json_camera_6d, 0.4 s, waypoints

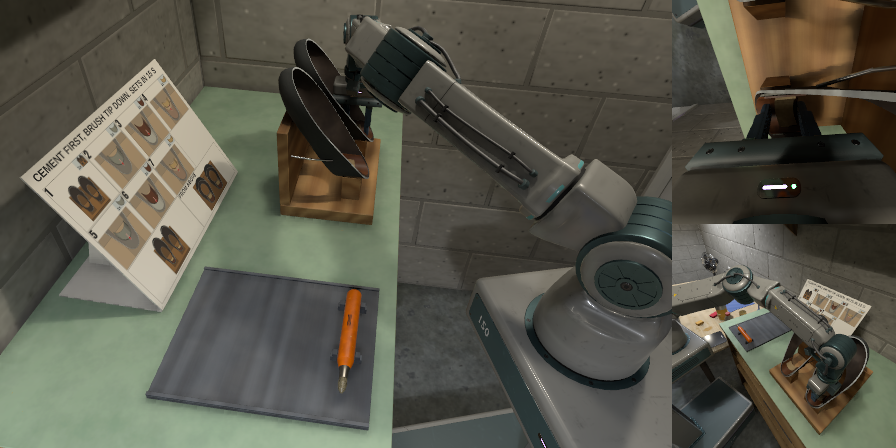R 48 -225 1111, -4 75 66, -99 -11 7, 37. Camera 665, 4 -75 -66
{"arm": {"position": [0.048, -0.225, 1.111], "rotation": [-0.125, 0.652, -0.748, -0.992, -0.109, 0.071], "gripper": 0.037}}

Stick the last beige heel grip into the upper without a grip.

{"arm": {"position": [0.049, -0.235, 1.102], "rotation": [-0.125, 0.652, -0.748, -0.992, -0.108, 0.071], "gripper": 0.046}}
